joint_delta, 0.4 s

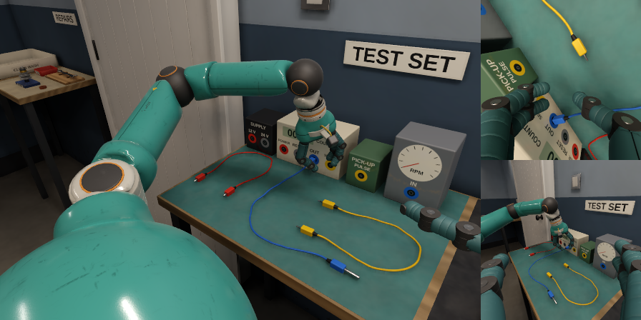R joints 43 67 40 137 117 -57 85, 384 -173 284, 40 91 -7, 92 -40 3, 126, tips 0 -75 146, 12 74 147, -12 74 147. L joints 125 73 -73 107 90 -87 41, 566 180 97, 33 -1 -94, -87 38 -31, 28, tips 0 23 146, 12 -22 147, -12 -22 147. Torso joints 339. Base. Camera 16 -255 514, 50 70 -51, 80 -60 -5

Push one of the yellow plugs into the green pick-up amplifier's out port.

R500501501500500500501500 L516373472408547403810500t500500500i500499499m500500500 B500500500
